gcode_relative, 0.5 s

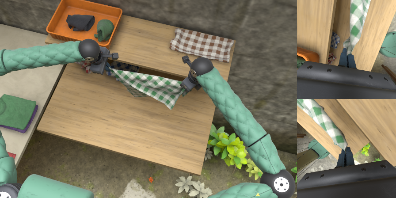R 752 -282 382, 10 18 -98, 87 -50 0, 3. L 747 91 381, 25 -20 -95, -97 0 -26, 2. Base. Camera -19 -317 1705, 45 12 -89, 28 -96 1

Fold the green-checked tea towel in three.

T1 G91 G1 X9.8 Y-1.7 Z-32.0 A-0.8 B-5.7 C0.8 S0.0
T2 G91 G1 X13.8 Y-0.1 Z-31.8 A1.1 B-3.9 C0.4 S0.2
